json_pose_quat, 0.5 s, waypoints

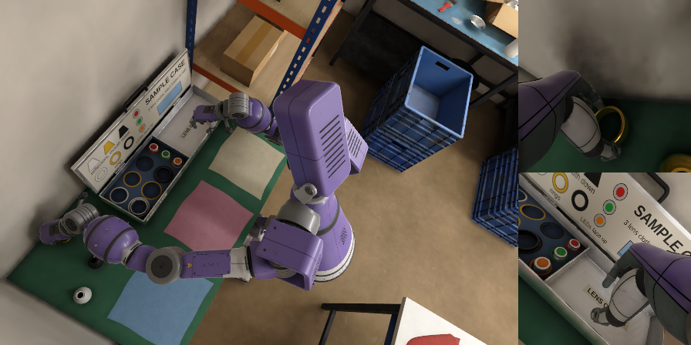R 485 -151 142, 0 0 -100, 98 20 0, 22, tips 15 21 124, 15 73 125, 6 44 74, -10 40 66. L 691 391 17, 0 0 -100, -77 -64 0, 36, tips 15 -11 124, 15 -81 125, 6 -44 65, -10 -42 57. Base. Camera 253 411 1175, -3 -45 -89, -87 -42 25
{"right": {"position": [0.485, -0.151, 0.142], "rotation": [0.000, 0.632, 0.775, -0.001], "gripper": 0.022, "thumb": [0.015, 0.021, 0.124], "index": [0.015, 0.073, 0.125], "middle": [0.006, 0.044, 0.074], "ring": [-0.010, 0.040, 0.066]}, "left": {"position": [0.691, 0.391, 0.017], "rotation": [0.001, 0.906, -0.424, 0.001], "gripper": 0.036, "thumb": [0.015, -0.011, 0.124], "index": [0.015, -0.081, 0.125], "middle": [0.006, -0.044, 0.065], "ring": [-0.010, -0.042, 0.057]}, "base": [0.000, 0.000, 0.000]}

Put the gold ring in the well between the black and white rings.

{"right": {"rotation": [0.000, 0.631, 0.776, -0.001], "gripper": 0.021, "thumb": [0.015, 0.022, 0.124], "index": [0.015, 0.072, 0.125]}, "left": {"position": [0.679, 0.382, 0.053], "rotation": [0.000, 0.907, -0.422, 0.000], "gripper": 0.022, "thumb": [0.016, -0.022, 0.123], "index": [0.016, -0.070, 0.125], "middle": [0.006, -0.045, 0.063], "ring": [-0.010, -0.044, 0.055]}}
